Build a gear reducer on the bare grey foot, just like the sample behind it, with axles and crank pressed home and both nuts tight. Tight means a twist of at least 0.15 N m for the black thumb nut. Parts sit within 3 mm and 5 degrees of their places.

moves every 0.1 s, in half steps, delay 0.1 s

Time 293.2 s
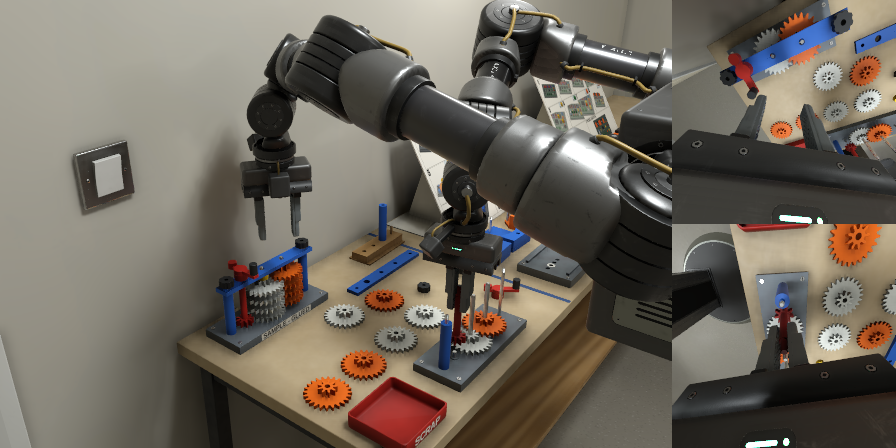C525 R547644477500600500413500549011e569547527 L474623503500600500597500525045e501541447

hold
R500500500
hold
hold
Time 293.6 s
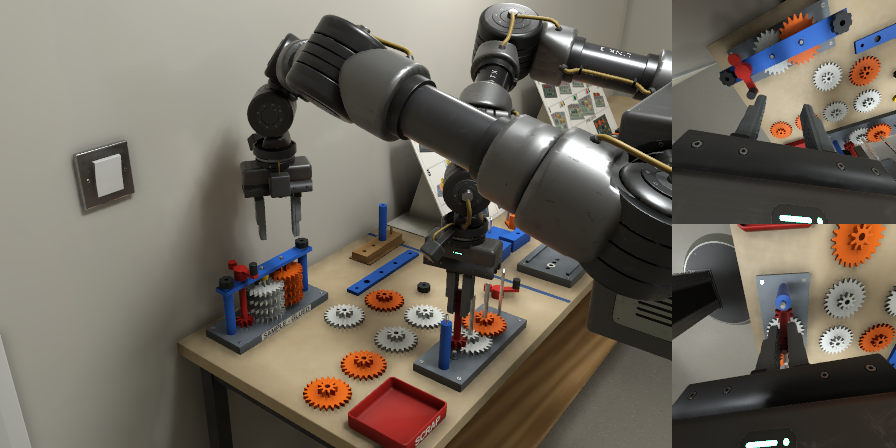C525 R547645477500600500412500548011e568548527 L474623503500600500597500525045e501541447

hold
R500510500
R499520498
R499524498
R500520500
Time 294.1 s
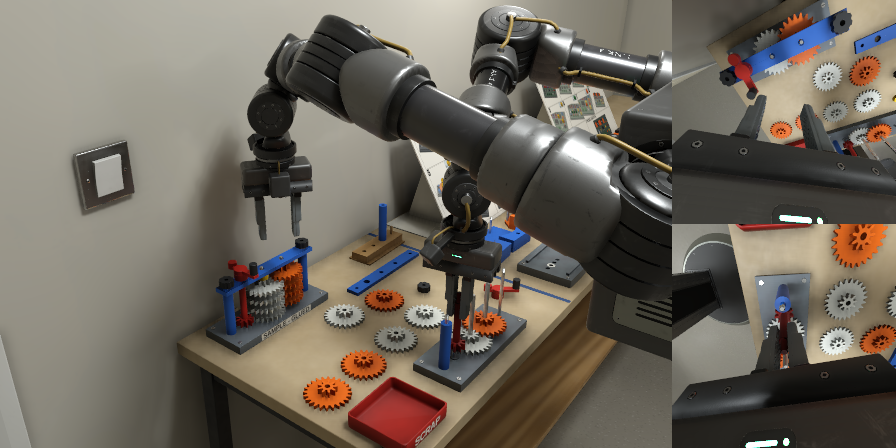C525 R547647477500600500412500548011e568550527 L474623503500600500597500525045e501541447

R500512500
hold
hold
hold
